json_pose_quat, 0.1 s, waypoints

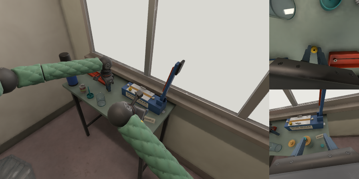R 656 -16 879, 78 -10 -62, -13 -99 0, 62. L 884 296 726, 0 0 -100, 60 80 0, 21. Camera 198 -157 1408, 71 26 -65, 36 -93 1
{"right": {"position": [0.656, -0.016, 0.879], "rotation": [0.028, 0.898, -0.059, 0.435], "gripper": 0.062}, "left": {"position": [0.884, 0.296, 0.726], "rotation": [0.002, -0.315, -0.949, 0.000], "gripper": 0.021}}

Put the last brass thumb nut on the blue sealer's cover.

{"left": {"position": [0.883, 0.295, 0.742], "rotation": [0.001, -0.321, -0.947, 0.001], "gripper": 0.000}}
